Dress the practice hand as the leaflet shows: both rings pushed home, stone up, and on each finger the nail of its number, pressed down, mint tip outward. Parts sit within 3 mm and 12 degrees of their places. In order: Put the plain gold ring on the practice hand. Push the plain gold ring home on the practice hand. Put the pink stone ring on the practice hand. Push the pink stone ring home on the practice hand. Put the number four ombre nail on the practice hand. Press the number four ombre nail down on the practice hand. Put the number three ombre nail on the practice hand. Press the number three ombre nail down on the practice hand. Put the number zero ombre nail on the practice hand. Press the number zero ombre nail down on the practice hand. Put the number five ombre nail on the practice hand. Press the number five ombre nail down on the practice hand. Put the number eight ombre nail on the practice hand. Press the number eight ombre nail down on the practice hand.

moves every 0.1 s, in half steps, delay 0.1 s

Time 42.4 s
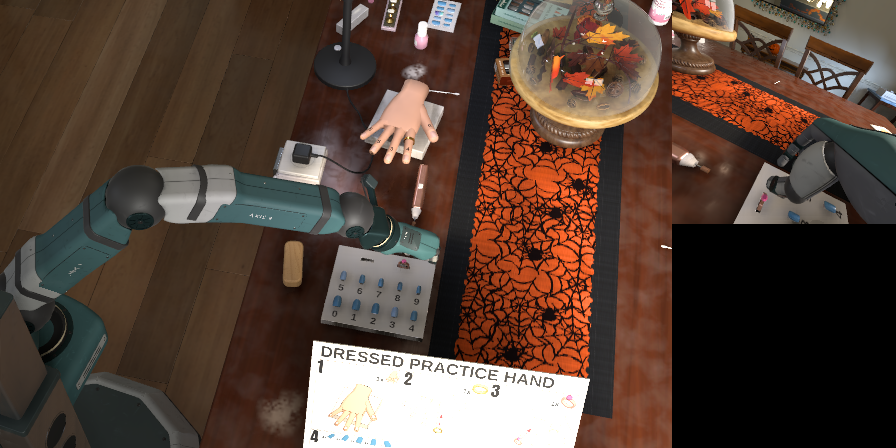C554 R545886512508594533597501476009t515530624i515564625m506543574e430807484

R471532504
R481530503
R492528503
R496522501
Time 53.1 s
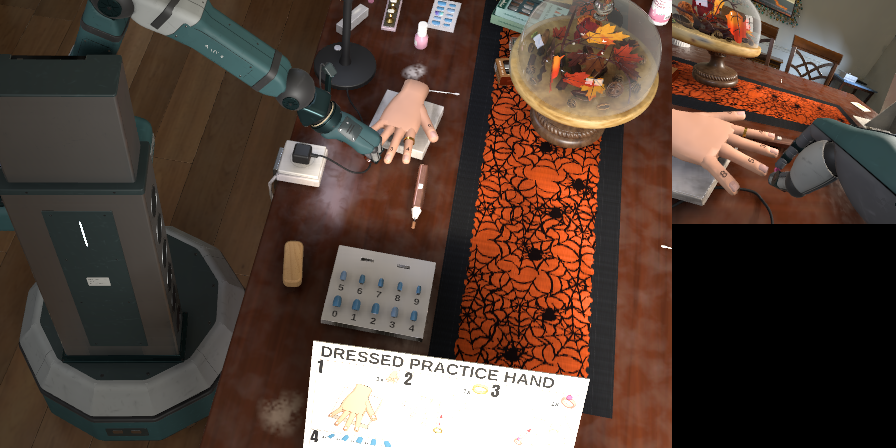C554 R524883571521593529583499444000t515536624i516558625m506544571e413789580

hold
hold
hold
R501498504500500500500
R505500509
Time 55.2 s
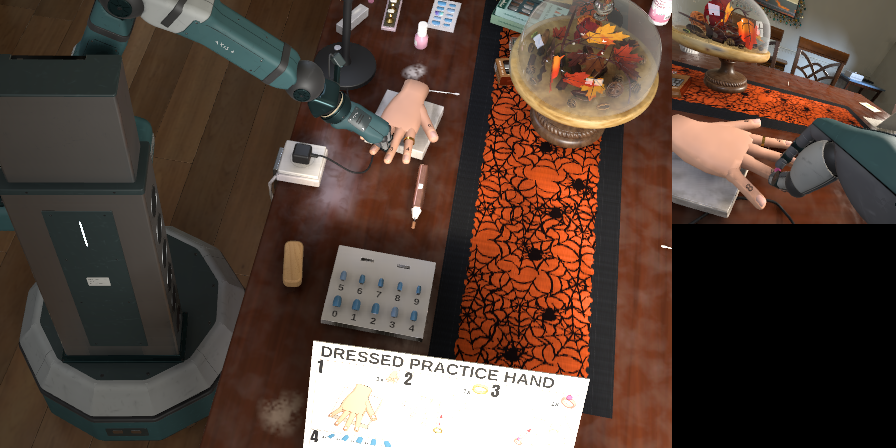C554 R529883578521592533584500446000t515536624i516558625m506544571e416790581

R508500513502500500500
R512502518502500500500
R512500518502498500500
R511500520502498498500
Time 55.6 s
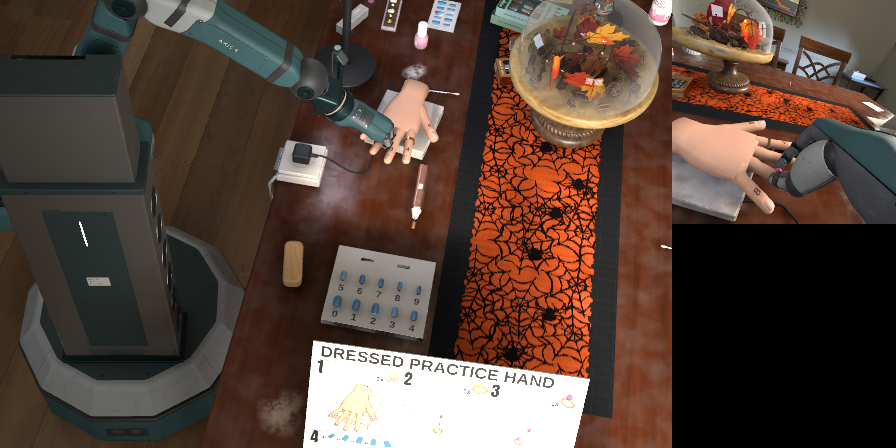C554 R531883582520592534584501446000t515537624i516556625m506544571e418791582

R511500520
R510500518502500500500
R508500513502500500500t500503500i500498501m500500503
hold
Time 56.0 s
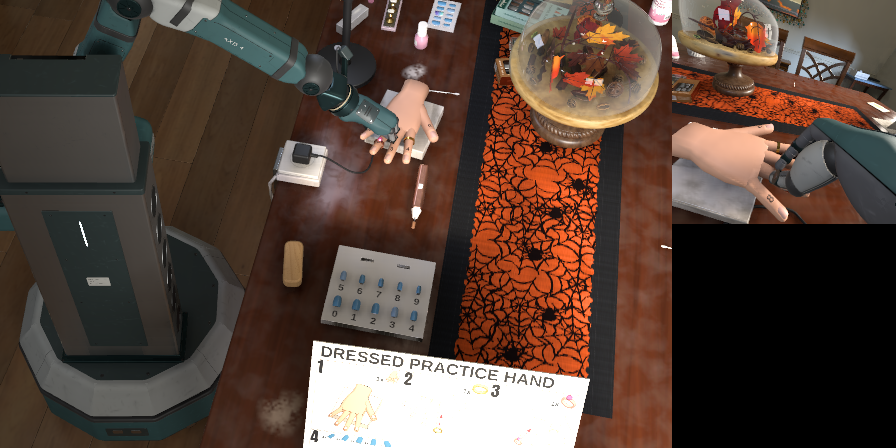C554 R533883585520591536585502447000t516538624i516556625m506544571e420792582

Rt499503500i500497500m500500503
Rt500502500i501495499
Rt500499500i500499500
R498498500500502498500t500494500i499506501
R498496500t500489500i499512500
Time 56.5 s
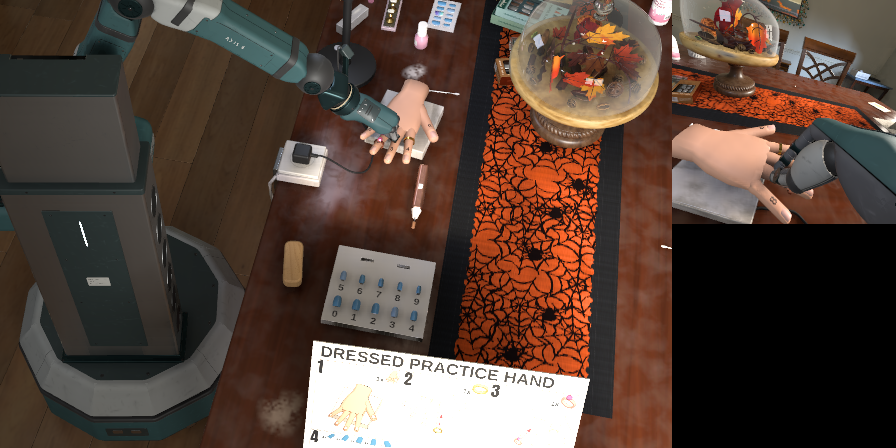C554 R533883585521591536584501446000t515538624i516554626m506544574e419792582

R498496500t500489500i499513500
R498498498t500492500
R496498497
R495498493
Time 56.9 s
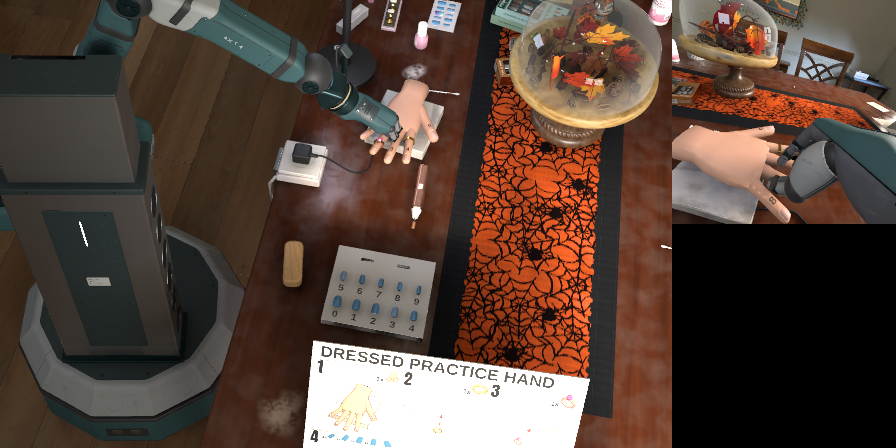C554 R532882585522591536584501446012t515528624i515566626m506544574e419791582

R493500489498500500500
R492502485
R490502482498502500500
R490502484
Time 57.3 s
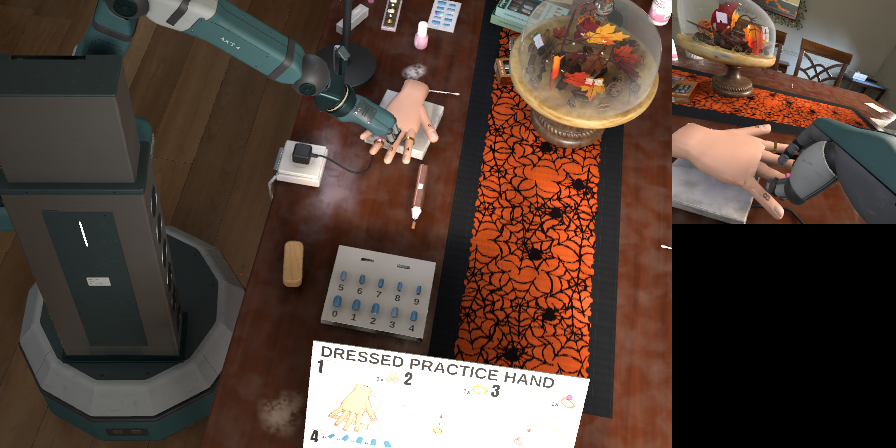C554 R531882582522591535584500446013t515527624i515567626m506544574e417791582

R490500486498500500500
R493500489
hold
hold
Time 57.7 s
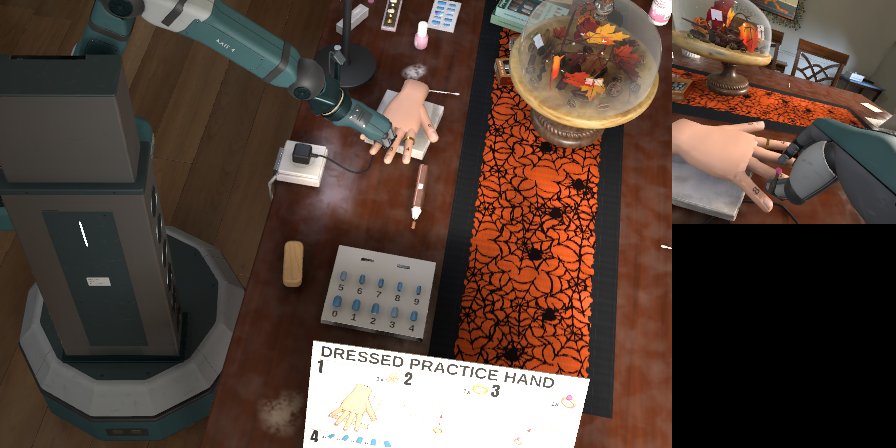C554 R529882580522591534584500445013t515527624i515567626m506544574e416790581

hold
R500504500500500500500t500503500i500496500
R500506498t500504499i500495499
Rt501512497i502487496m500500498
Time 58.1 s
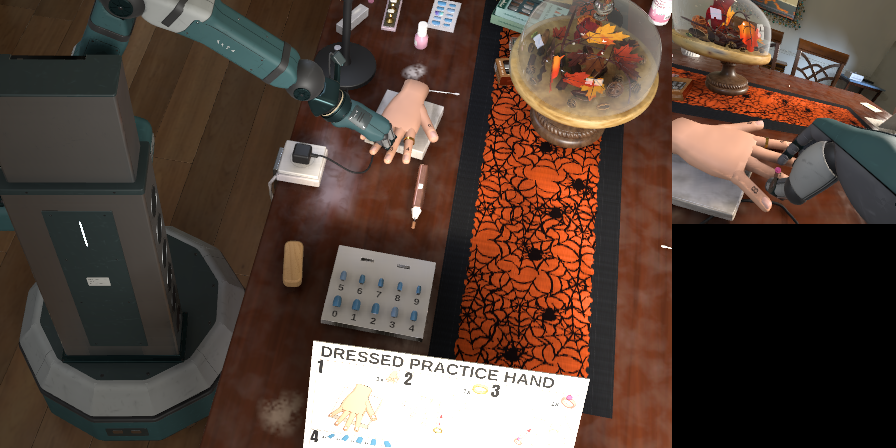C554 R529883579522591534584500445010t515529624i515564626m506544574e417791581

Rt500504500i500495499m499500500
Rt501508498i501491497m500500498
Rt501511496i502489496m500500497
Rt501509497i502491497
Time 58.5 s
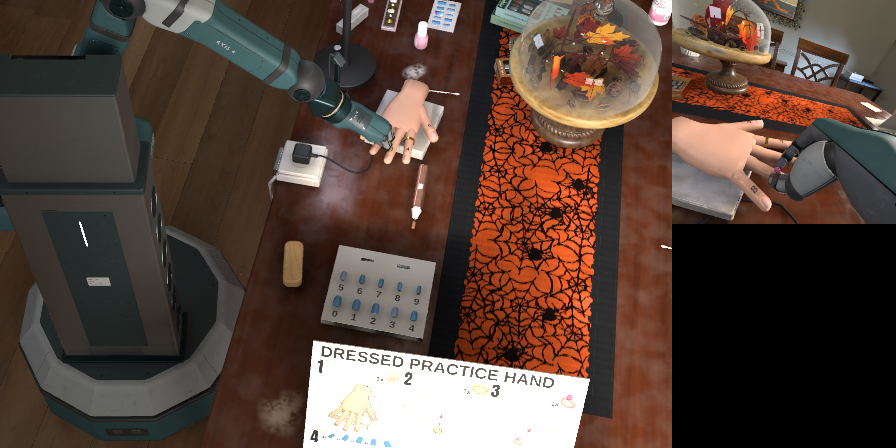C554 R529883579522592534584500445000t516536623i517556623m506544571e417791581

Rt500505499i501495499m500500497
Rt500501500i500498500m500500497
Rt500500501i499500500m500500497
Rt500499500i499501500m500500497
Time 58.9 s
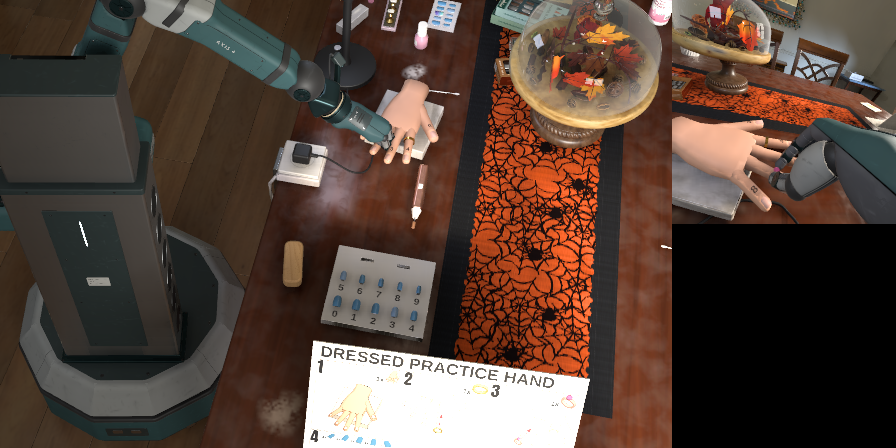C554 R529883579522592534584500445000t516535623i517557624m506544568e417791581

Rt500501500i500499500m500500497
Rt500501500i500500501m500500499
Rm500500501
Rm500500502
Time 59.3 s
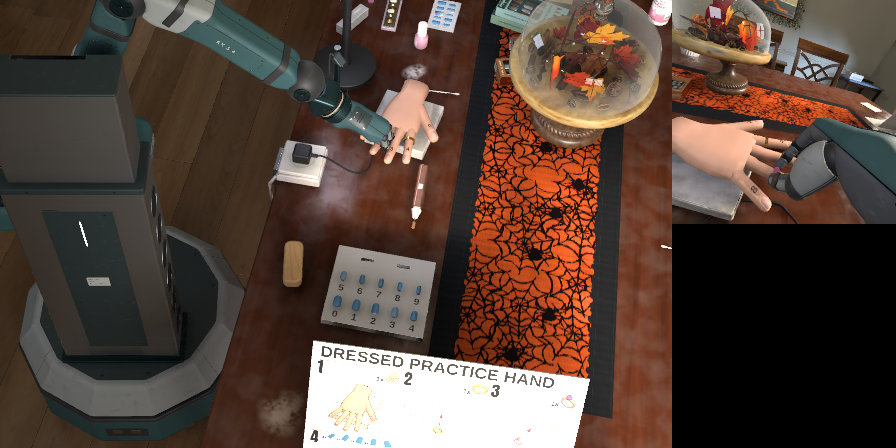C554 R529883579522592534584500445001t516535624i516558625m506544567e417791581

Ri500498500m500500502
Rm500500502
R500500502
R501500504
R505500507m500500501
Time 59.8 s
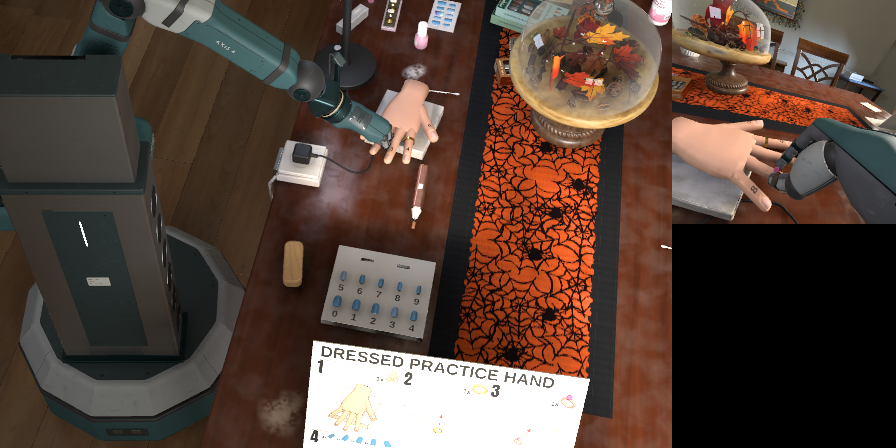C554 R529883580522591534584500445001t516535624i516557625m506544569e417791581

R507500509502500500500
R507500511
R507498511i500498499
R507500511
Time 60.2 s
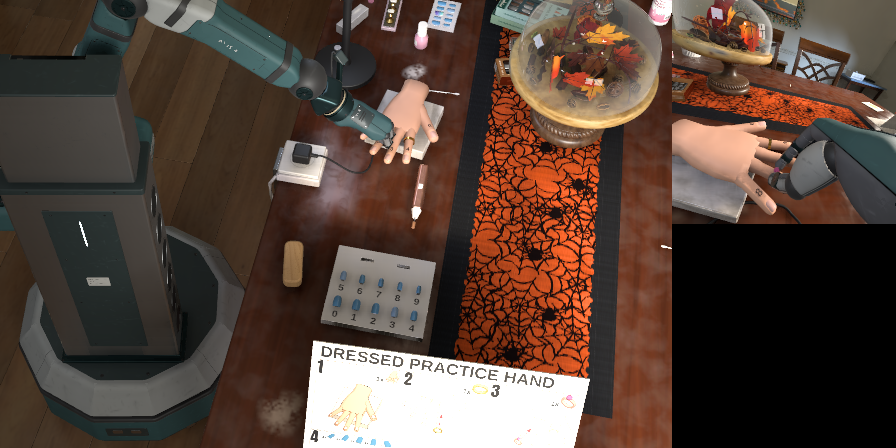C554 R531883581522591535584500446001t516535624i516557625m506544570e418791582

R505500509502500500500
R505500509t500502500
R505500509
R507500509
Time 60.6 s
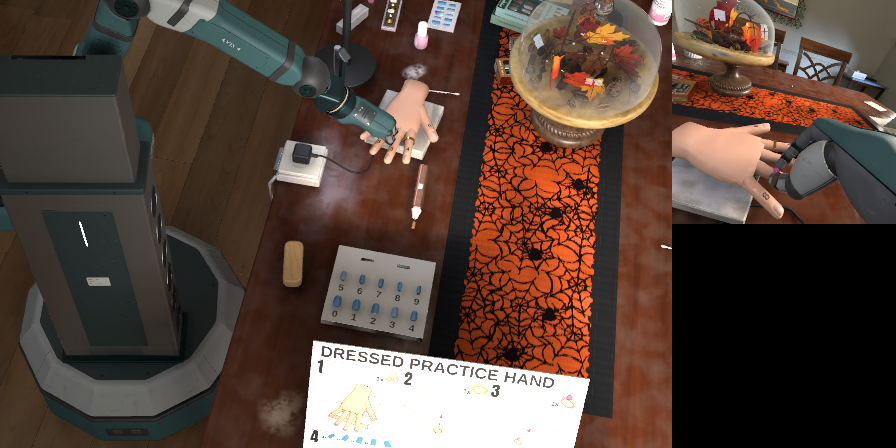C554 R532883583522591536584501446001t516534624i516557625m506544570e419791582

R505500511500498500500
R505500511
hold
R502500502
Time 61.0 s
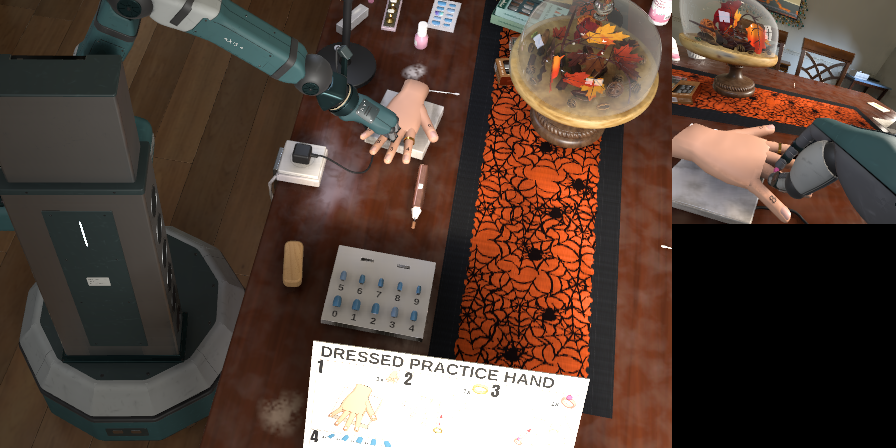C554 R533883585521591536585501447001t516535624i516557625m506544570e419792582

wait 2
Rt500501500i500499500
Rt500501500i500499500
Rt500498500i500502500
Rt500496500i500504500
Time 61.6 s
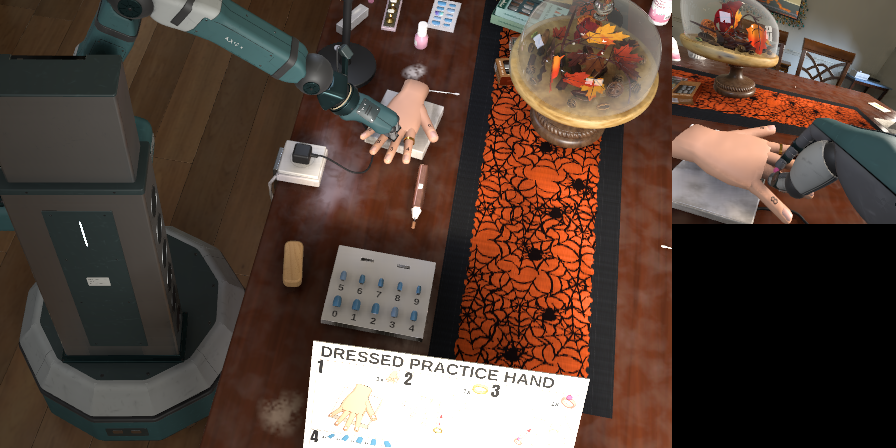C554 R533883585521591536585501447002t515534624i516557625m506544570e419792582

hold
Ri499504500
Ri499503500m500500502
hold
R500498500m500500502
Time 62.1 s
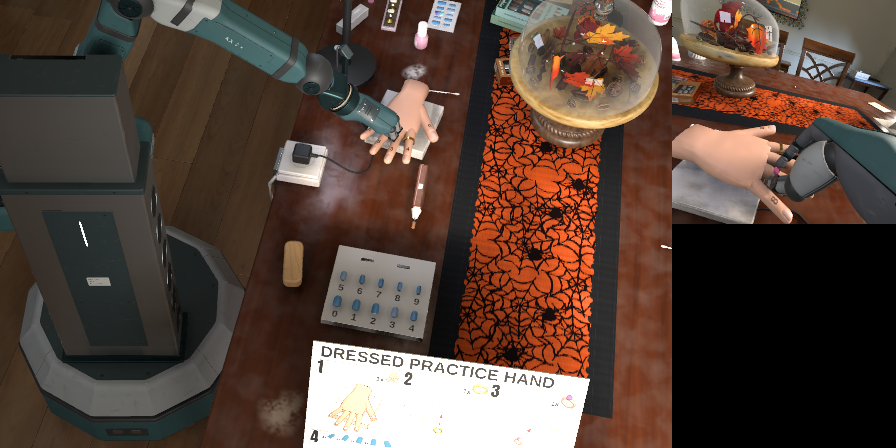C554 R533883585521591536585501447007t515531624i515562625m506544572e420792582

R500492500i500501500m500500502
R498486498500502498500
R497480495m500500502
R497482495
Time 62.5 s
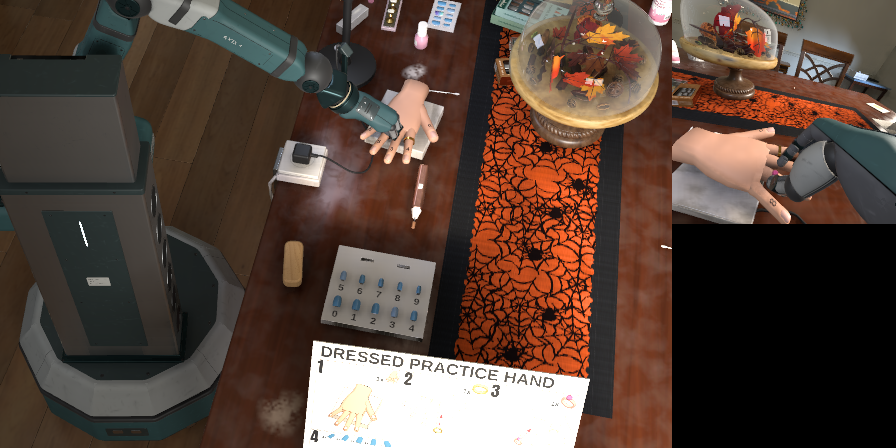C554 R533880585523590536584501446008t515531624i515563625m507544573e418791582

R498490498
hold
hold
R497484494500502500500
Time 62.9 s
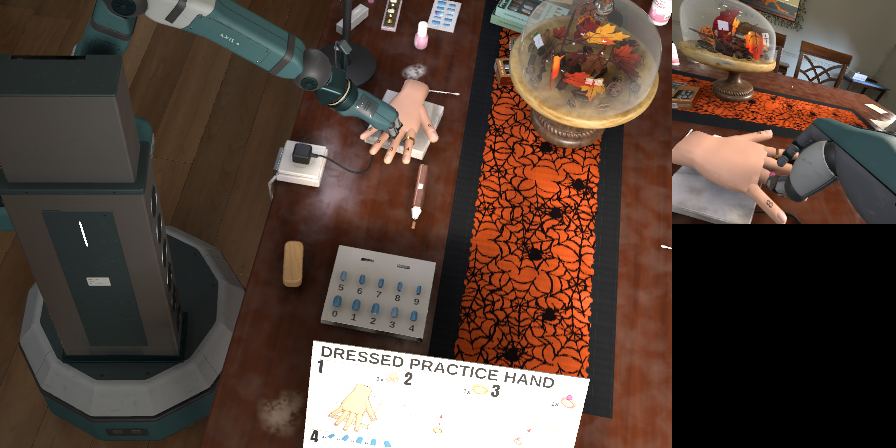C554 R532879584523590536584501446008t515531624i515563625m507544574e417791582

R495470491500502502500
R495472493495496503500
R500482498490488503500
R502490502483482504500
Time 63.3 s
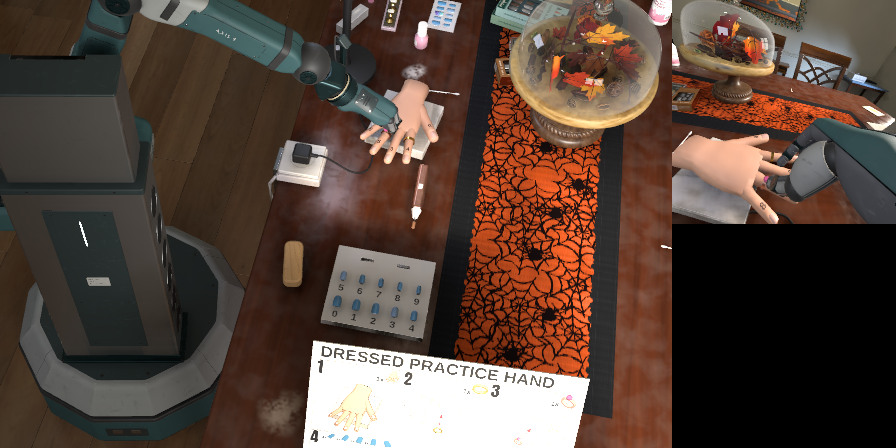C554 R532874583519593532587499450008t515531624i515563625m507544574e415790582

R502494502481478505500
R502496502479474505500
R503498505479474505500
R501498504479472507500
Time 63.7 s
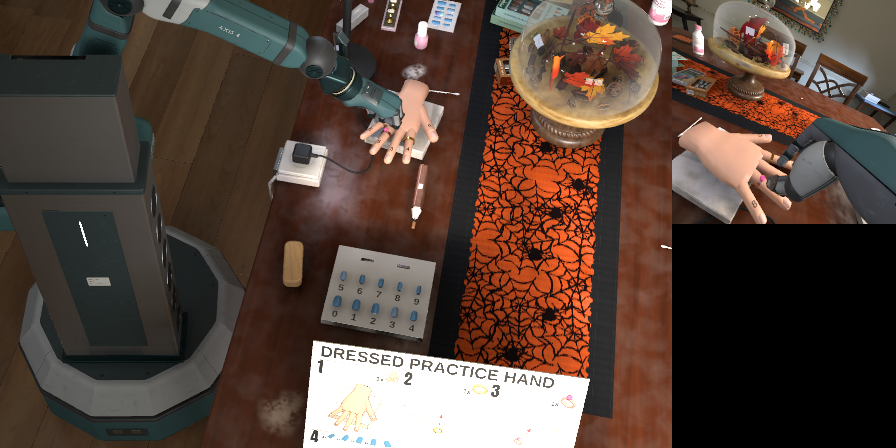C554 R532873583510597520595497468008t515531624i515563625m507544574e416790582

R501498504479472507500
R501500504479474505500
R501500504481476503500
R501500504485480504500
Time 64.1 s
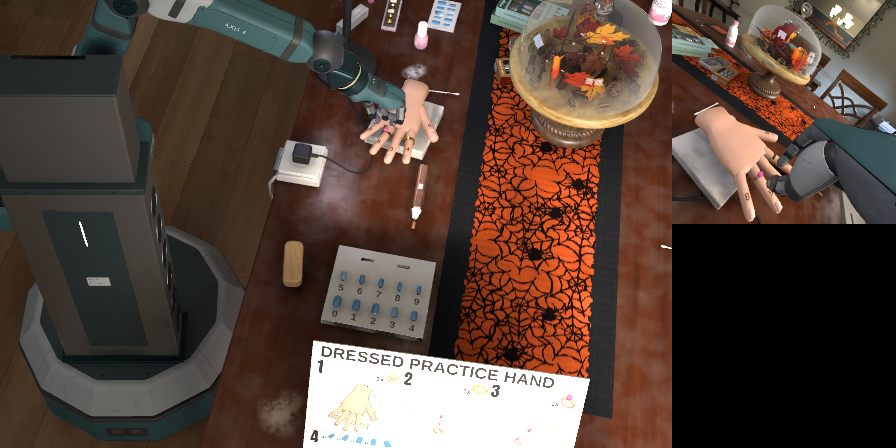C554 R532873583504600508599497485008t515531624i515563625m507544574e418791583

R502498502487482504500
R500500502490486503500
R500500502492490501500
R500500502496494501500
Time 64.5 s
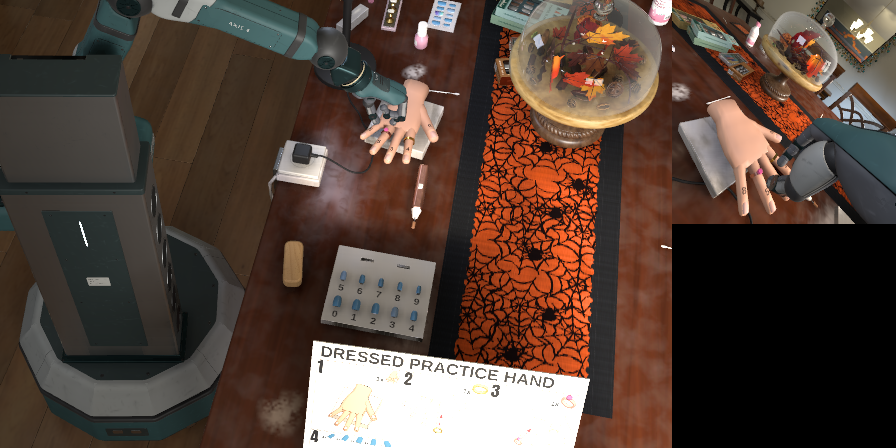C554 R532873583502600500600498496008t515531624i515563625m507544574e419791583

R500500500
hold
hold
B497500497
B488500490
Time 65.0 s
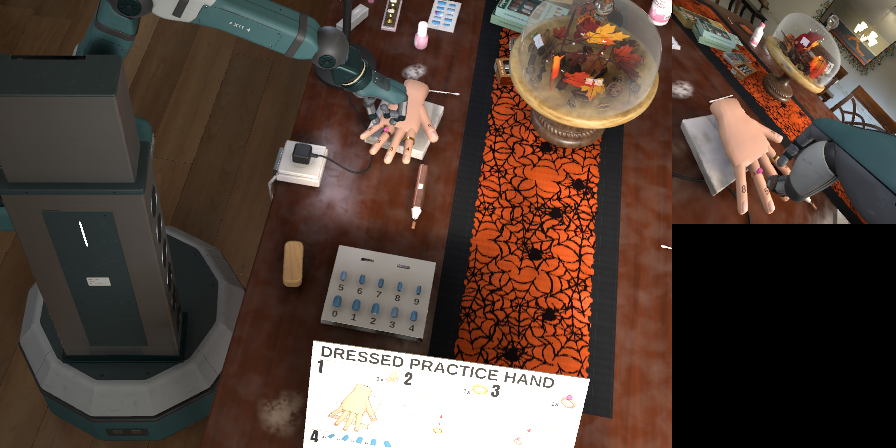C554 R532873583501600500600499497008t515531624i515563625m507544574e419791583

B476500479
R501500496 B463501467
B453502457
R500500498 B444503451
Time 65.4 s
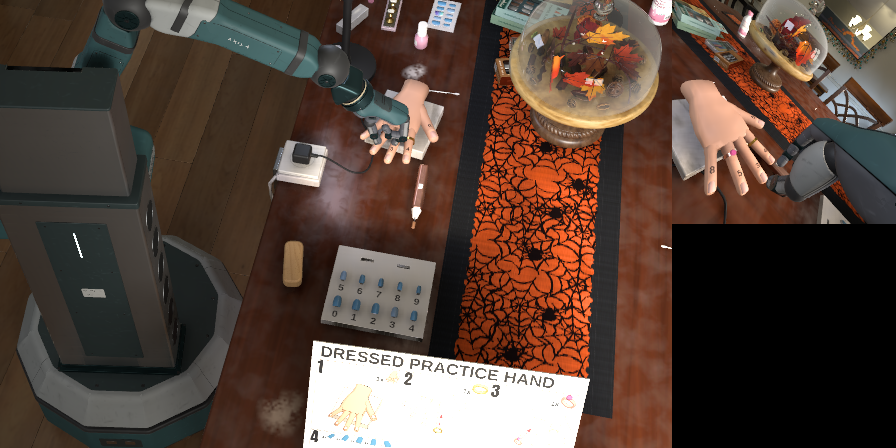C554 R532873555501600500599499487008t515531624i515563625m507544574e420792565

B439503447
B436503445
B436503444
B438503446
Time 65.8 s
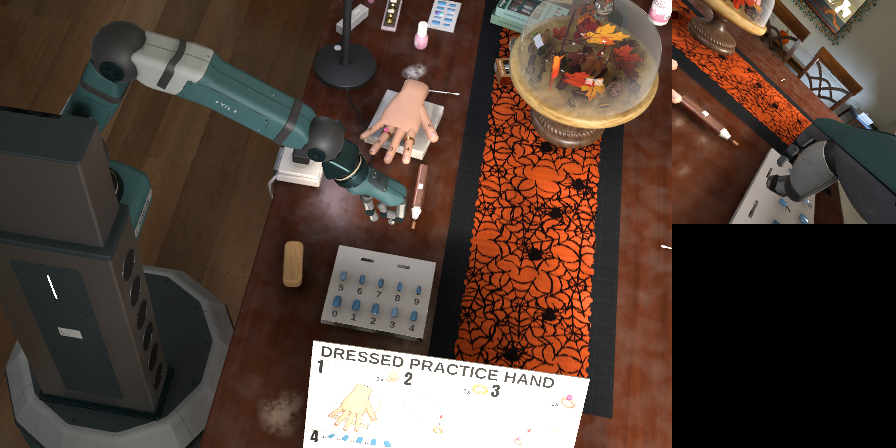C554 R528873511501600500596499474008t515531624i515563625m507544574e417792533

B444503450
B452502458
B463502468
B474501478
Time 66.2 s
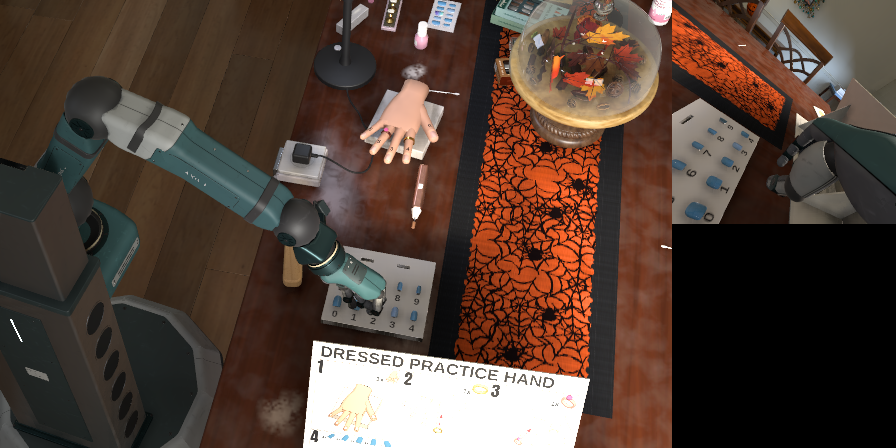C554 R517873468501600500592499460008t515531624i515563625m507544574e412792508

B487501490
R499500504
hold
hold
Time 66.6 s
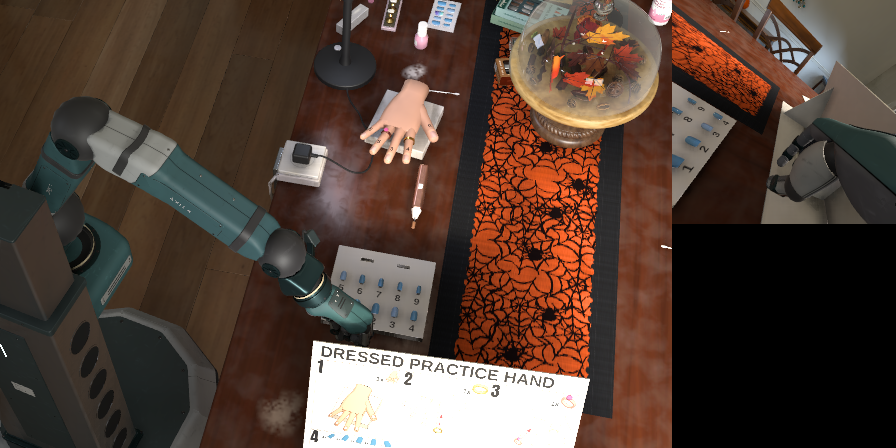C554 R514873461501600500591499458008t515531624i515563625m507544574e410791504

hold
hold
R521500511500496500500 B500500500
R543500524500492500500
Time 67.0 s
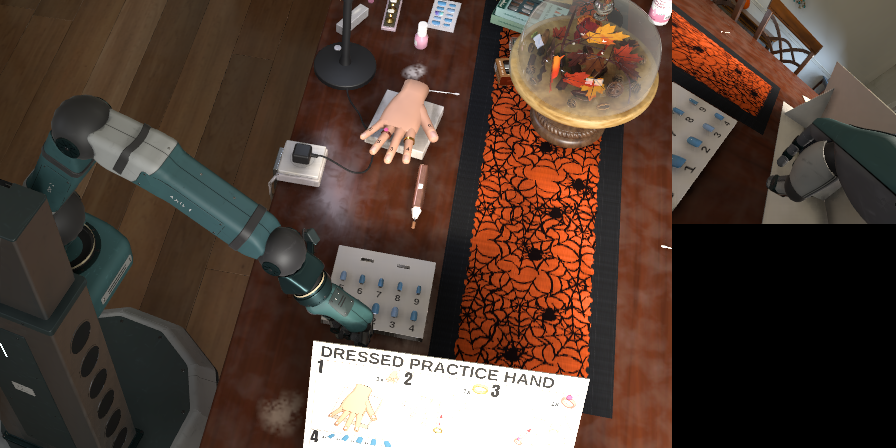C554 R514873460501600500591499458008t515531624i515563625m507544574e411792504

R562500535500490500500
R573500545500488500500
R578502551500486500500
R579508556500486498500
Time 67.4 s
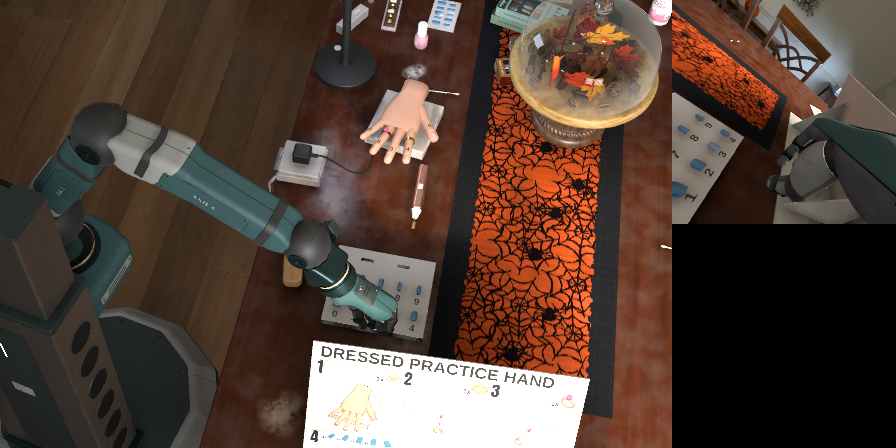C554 R528873468500600500594500466008t515531624i515563625m507544574e421797504

R569520554500488498500
R558532549500490498500
R540542534500492498500
R523546521
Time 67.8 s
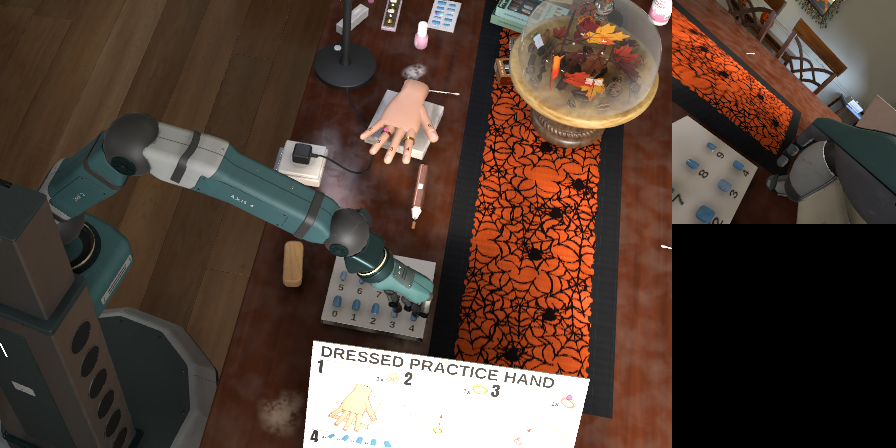C554 R542878478501600500596499474008t515531624i515563625m507544574e431803505

R510544512
R503538506
R500522502
hold
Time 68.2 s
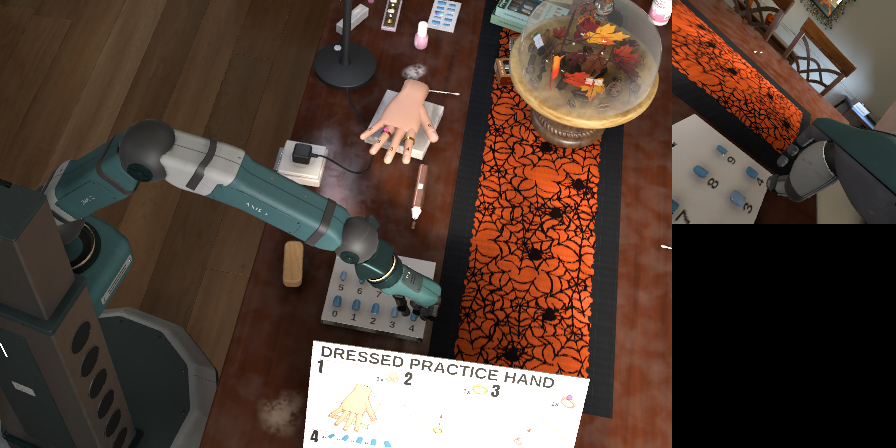C554 R544887480501600500597499475008t515531624i515563625m507544574e434806505

hold
hold
R500512512500498500500
R503526523
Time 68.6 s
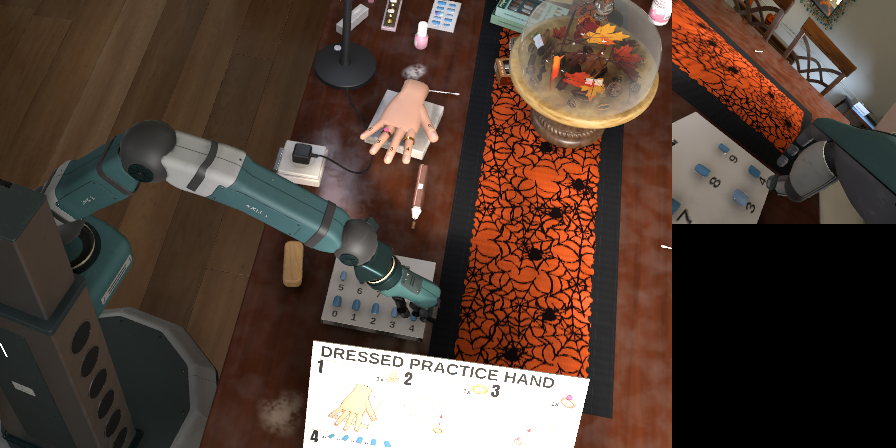C554 R544889482501600500597499476008t515531624i515563625m507544574e434806505

R503532521500498500500
R502530514
R501524508
R499520504500500500500
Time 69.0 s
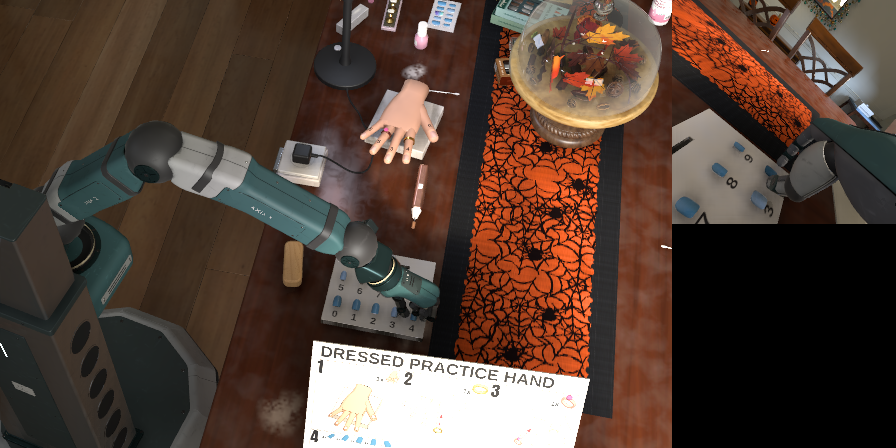C554 R544895484501600501597499476008t515531624i515563625m507544574e436807505

hold
hold
hold
R500502500
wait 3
Rt499505500i500496500
hold
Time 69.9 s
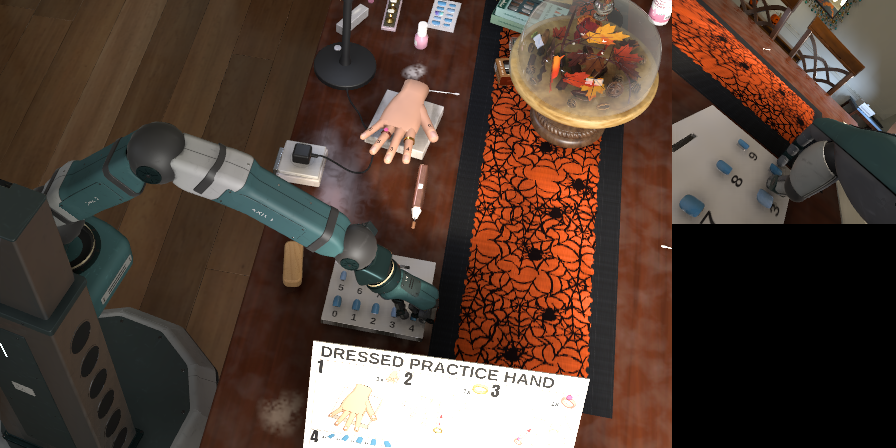C554 R544896484501600501597499476008t515531624i515563625m507544574e436808505

Rt500505500
Rt500505500i500496500
Rt500503500i500501500
Rt500502499i500499499m500500499
hold
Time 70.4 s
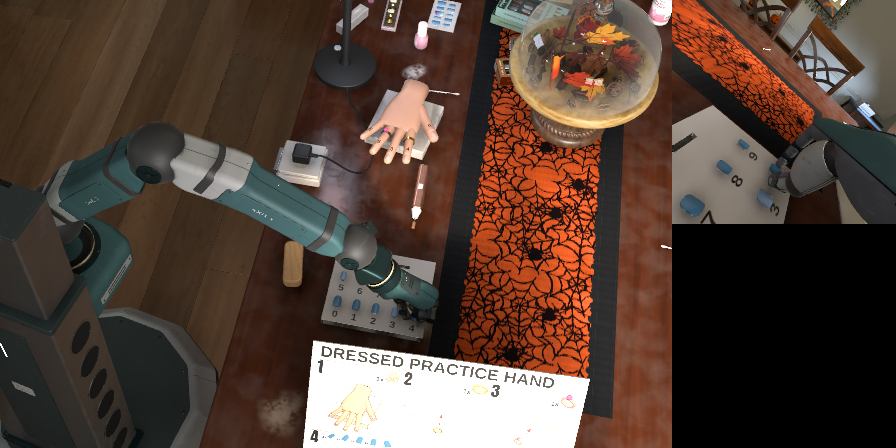C554 R544896485501600501597499476002t515535625i516560626m507544574e436808505

Ri500499500
R500504500m500500499
hold
hold
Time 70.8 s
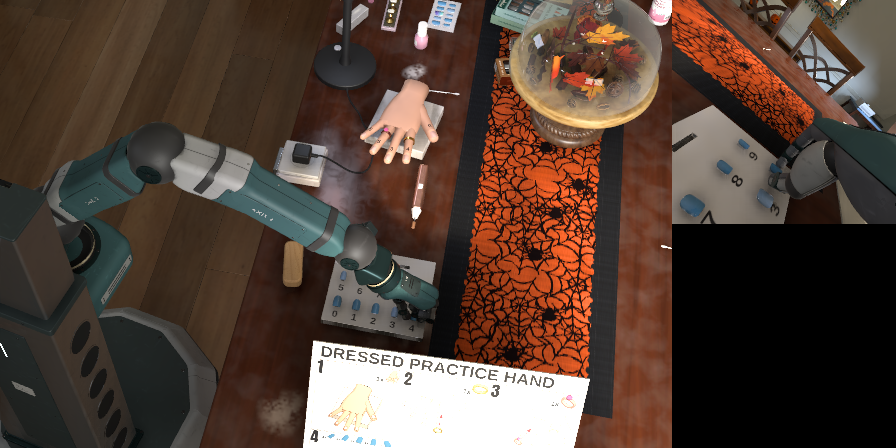C554 R544896485501600501597499476002t515535624i516560625m507544573e436808505

R500500498
R500496498
R500492500t500501500
R500488500
R500484500
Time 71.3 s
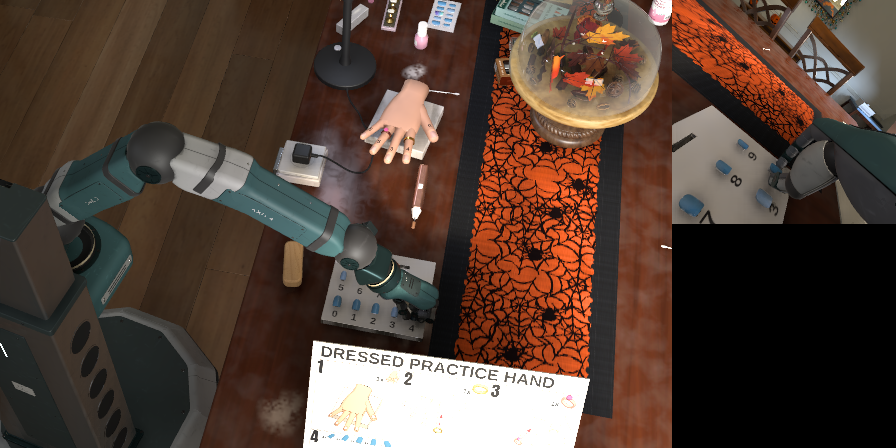C554 R544895484501600501597499476002t515535624i516560626m507544573e436807506

R500480500
R500486500
hold
Ri500498500
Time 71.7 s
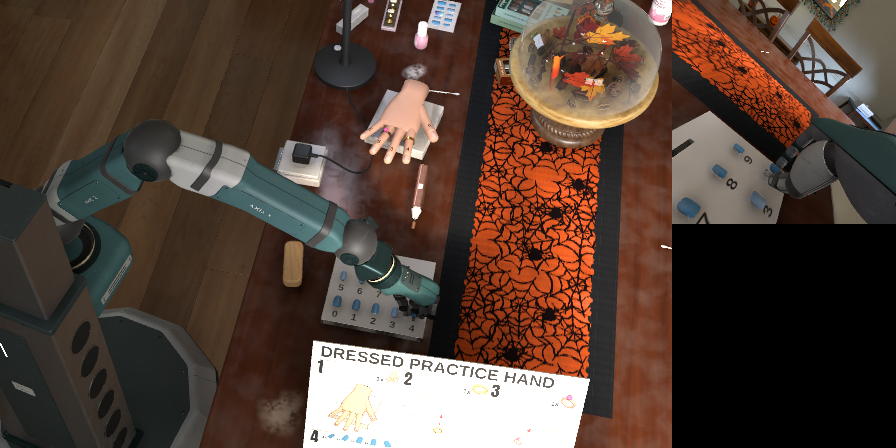C554 R544892484501600501597499476002t515535624i516560626m507544573e435806506

hold
R500498500
R500486500t500502500
R500472500
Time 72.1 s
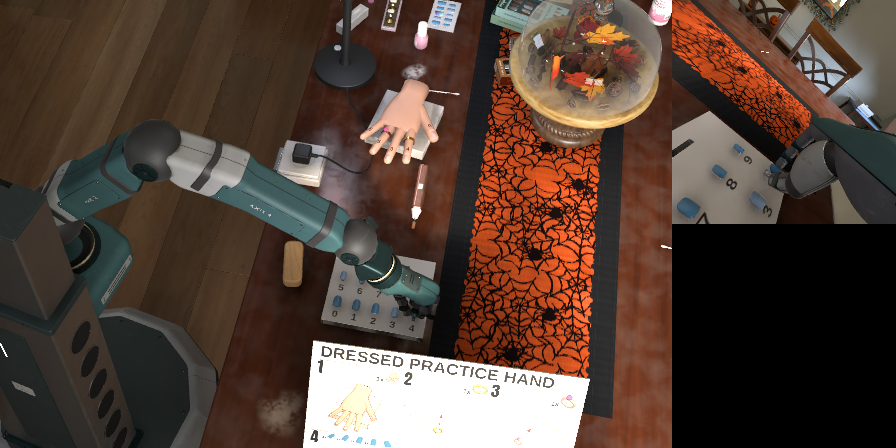C554 R544891484501600501597499476002t515534625i516559626m507544573e435806506

R500456500
R498446498
R488436486502506500500
R474434470504510499500
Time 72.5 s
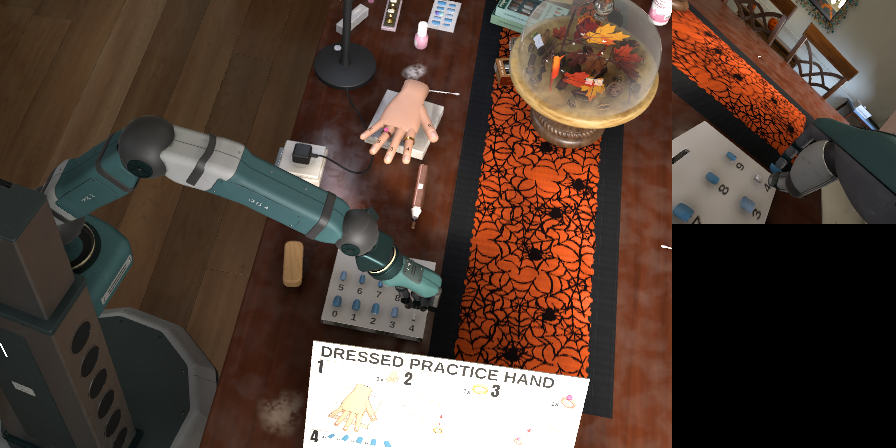C554 R543880483501600501597499475002t515535625i516559626m507544573e431803506

R460452454504516499500
R450476442506520499500
R451492445506520499500
R456498453504516499500
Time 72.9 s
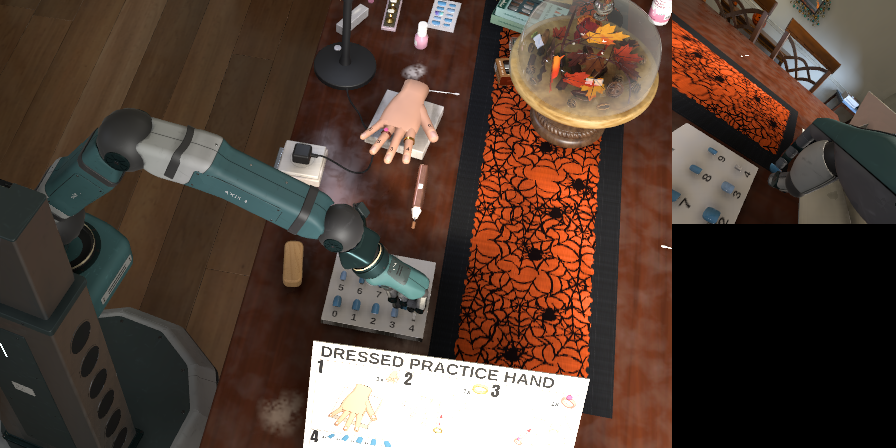C554 R534873473504600505593499462002t515535625i516559626m507544573e423798504

R461500462504514501500
R470500470504510501500
R482500481502506500500
hold
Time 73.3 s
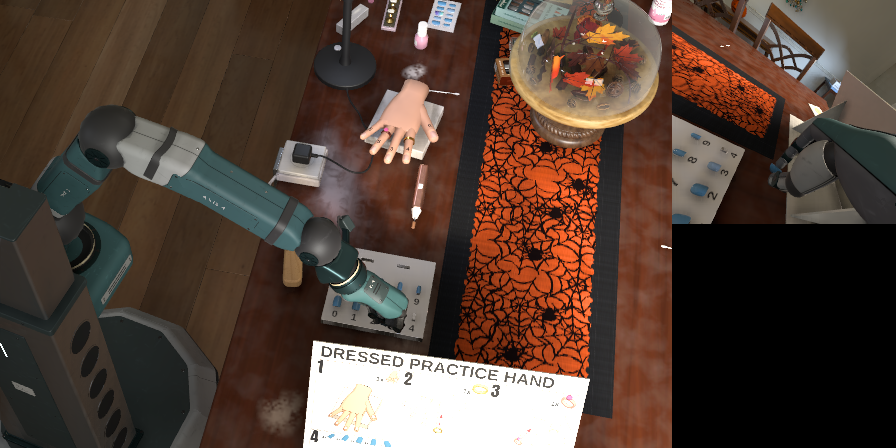C554 R528873467504600507589499455002t515535625i516559626m507544573e419796503

hold
hold
hold
B501500501
B507500506
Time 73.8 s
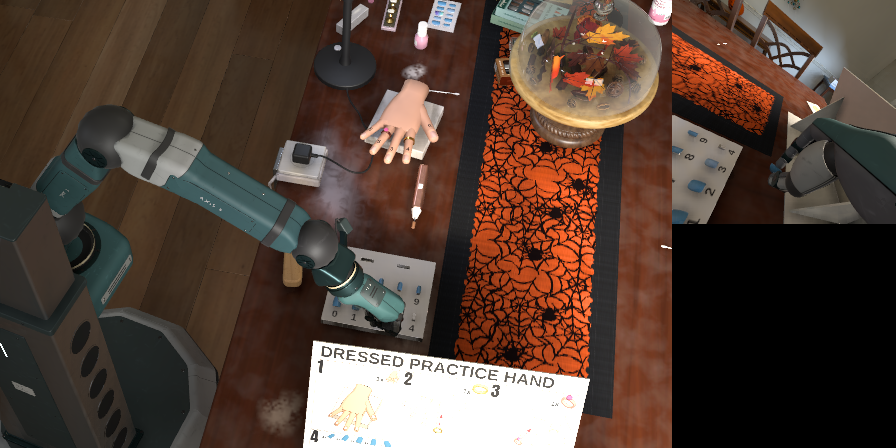C554 R528873467504600507589499455002t515535625i516559626m507544573e419796504

R500500500 B518500516
B532501527
R501500504 B544501537
B553502545
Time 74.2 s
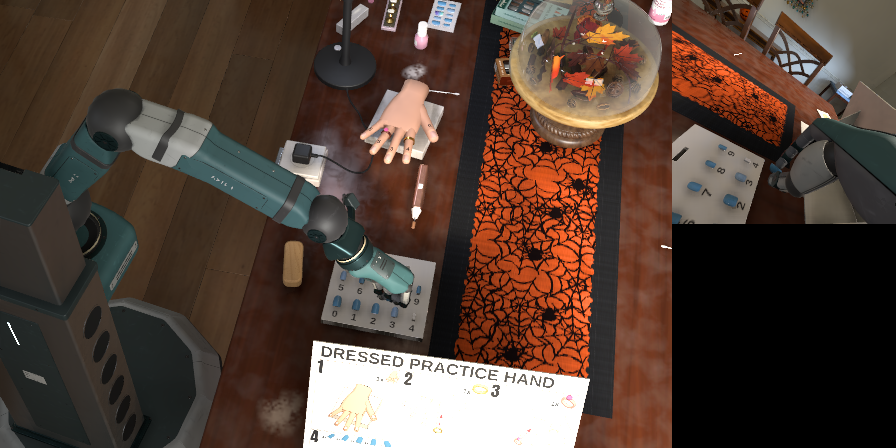C554 R536873496503600507593499463002t515535625i516559626m507544573e423796519

B559503551
B563503554
B563503553
B561503552
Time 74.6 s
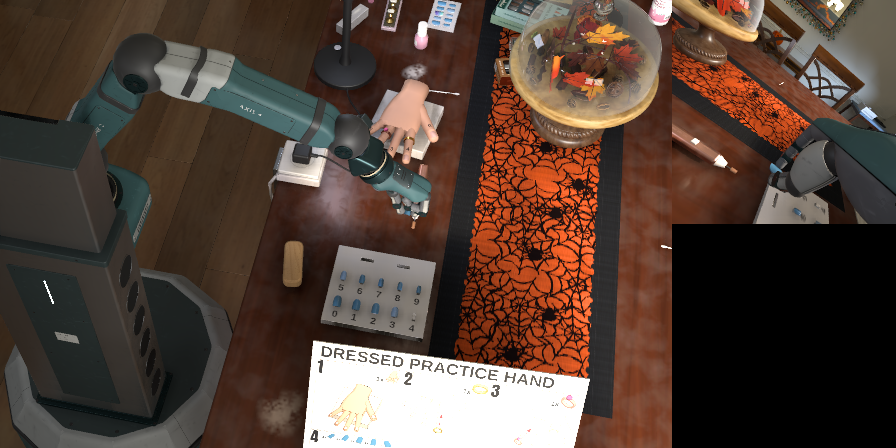C554 R543873548502600508598499479002t515535625i516559626m507544573e428796551

B555503547
B546502539
B535501529
B522501518
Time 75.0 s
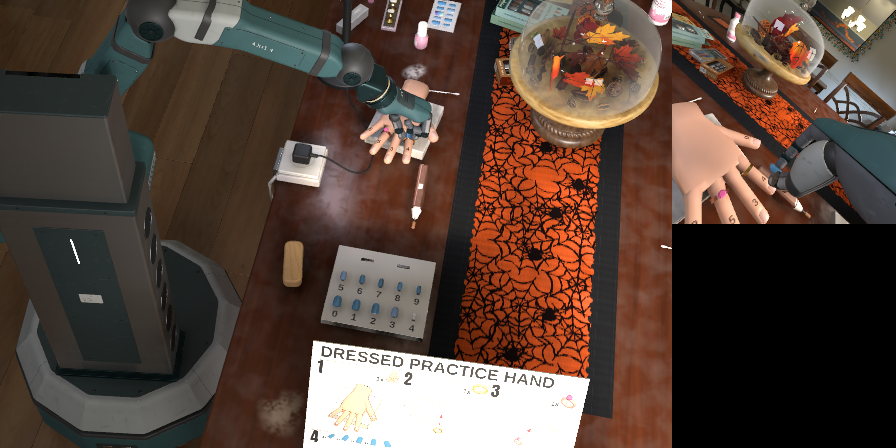C554 R543873583501600508599499490002t515535625i516559626m507544573e429796577

R501500496 B509500508
hold
hold
hold
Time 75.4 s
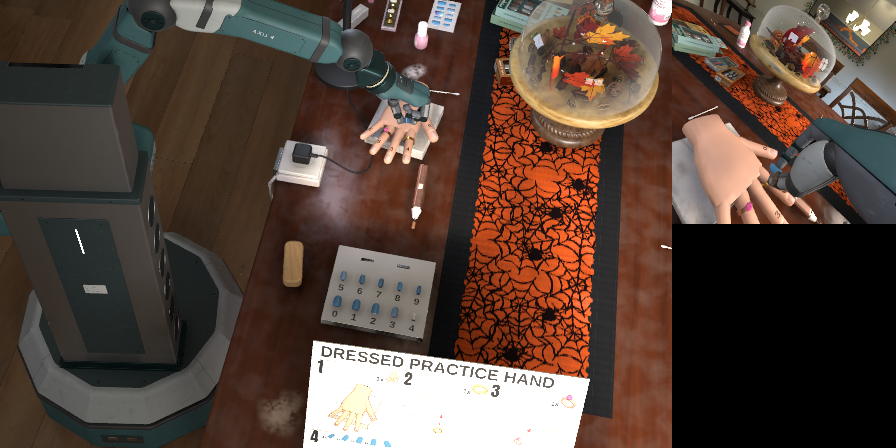C554 R543873584501600508599499490002t515535625i516559626m507544573e428796579

hold
hold
R499500480500504500500 B500500500
R500500458500508500500
